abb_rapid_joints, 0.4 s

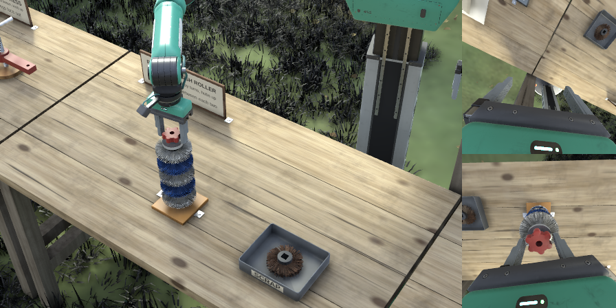R joints 51 64 -57 89 -106 88 29, 581 -494 273, 0 -1 -100, -15 -99 1, 60. L joints 96 57 -84 122 99 -98 66, 475 249 486, 0 0 -100, 0 -100 0, 110. Torso joints 854. Camera 1862 149 1518, -69 -26 -68, -32 95 -3
T_ROB_R: MoveAbsJ [51.5,64.2,-56.7,89.1,-106.0,87.7,28.9], vmax, fine, tool0;
T_ROB_R: g_MoveTo 59.7;
T_ROB_L: MoveAbsJ [96.3,57.2,-83.8,122.1,99.0,-97.9,65.7], vmax, fine, tool0;
T_ROB_L: g_MoveTo 110.0;
Set_torso [854.1];

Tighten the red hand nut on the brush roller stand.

T_ROB_R: MoveAbsJ [51.6,64.1,-56.7,88.9,-105.9,87.8,27.1], vmax, fine, tool0;
T_ROB_R: g_MoveTo 19.7;
